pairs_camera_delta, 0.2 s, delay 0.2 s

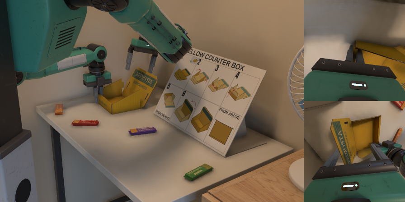R -53 -137 1605, -23 95 23, -83 -7 -55, 101. L -231 -5 1637, 0 93 36, 87 -18 47, 9. Base. Camera 594, 1 -93 -36

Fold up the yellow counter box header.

R: position x=-27 y=-6 z=-18 rotation rx=-3.8 ry=-3.0 rz=+5.9 grip=-63 | L: position x=+0 y=+7 z=+2 rotation rx=-0.2 ry=-0.1 rz=+0.0 grip=-3 | base forward=+0 left=+0 turn_left=+0.0
